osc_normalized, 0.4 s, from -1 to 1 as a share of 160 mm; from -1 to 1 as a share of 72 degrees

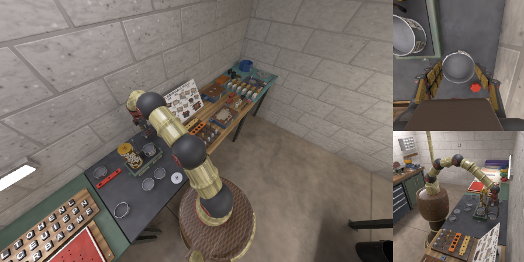R 754 -102 123, 0 0 -100, 100 0 0, 78. Base. Camera 30 132 961, 39 -47 -79, -77 -64 0

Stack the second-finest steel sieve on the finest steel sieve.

[-0.407, 0.247, 0.274, 0.000, 0.000, 0.000, -0.05, 0.000, 0.000, 0.000]
